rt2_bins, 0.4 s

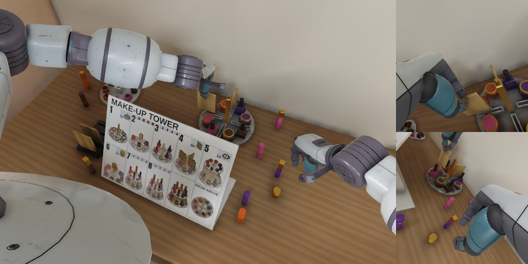R 636 -245 168, -1 0 -100, 82 57 0, 14, tips 22 34 153, 23 82 155, 9 54 93. L 828 125 148, 10 0 -99, -98 -19 -10, 0, tips 21 -47 152, 25 -67 155, 9 -55 79. Base. Camera 134 -163 923, 54 25 -80, 40 -91 -1

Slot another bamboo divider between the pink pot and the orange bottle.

0 128 128 128 128 128 128 227 128 128 128 128 128 128 128 128 128 129 115 121 128 128 128 255 128 128 128 128 128 128 128 128 128 128 128 128
